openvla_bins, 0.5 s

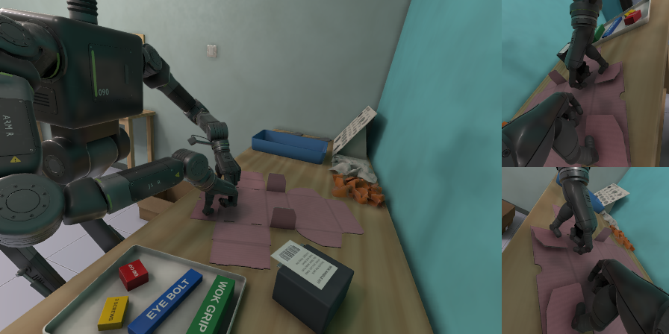R -94 135 756, -5 90 44, 71 -28 64, 28, tips 18 17 107, 16 77 107, 6 44 74, -10 40 66, -21 39 60. L -98 86 873, -7 95 29, -53 -28 80, 28, tips 17 -17 106, 16 -77 107, 6 -43 75, -10 -40 66, -22 -39 59. Base. Camera 423, 12 -92 -37

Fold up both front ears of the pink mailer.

132 125 68 128 127 128 76 127 128 128 128 128 128 128 128 128 128 128 128 128 128 128 132 89 159 128 128 128 76 127 128 128 128 128 128 128 128 128 128 128 128 128 128 128 128 128 128
